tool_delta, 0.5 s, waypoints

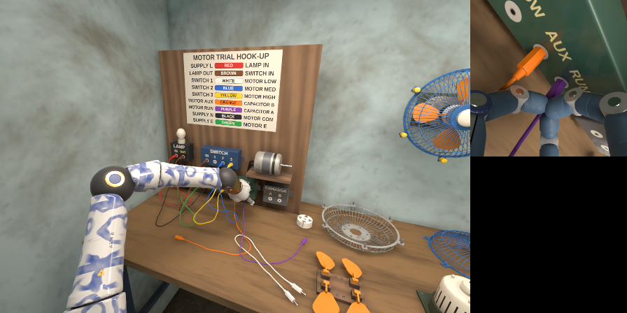R 58 466 808, 33 65 68, 92 -39 -7, 0, tips 0 -9 133, 4 3 130, -9 6 133. Base. Camera 547, 1 33 94, 100 -2 0

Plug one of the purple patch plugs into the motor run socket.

R505502507498500500521t500523480i478486474m527484469
